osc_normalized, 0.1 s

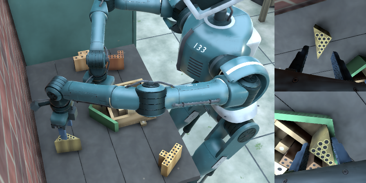R 437 -91 69, 0 -1 -100, 82 -58 0, 49. L 594 54 118, 1 0 -100, -46 -89 0, 50. Base. Camera 613 875 1147, -22 -65 -73, -95 32 0

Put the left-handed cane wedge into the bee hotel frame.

[0.007, -0.002, 0.050, 0.000, 0.000, 0.000, 0.12, -0.007, -0.004, -0.038, 0.000, 0.000, 0.000, 0.08, 0.000, 0.000, 0.000]
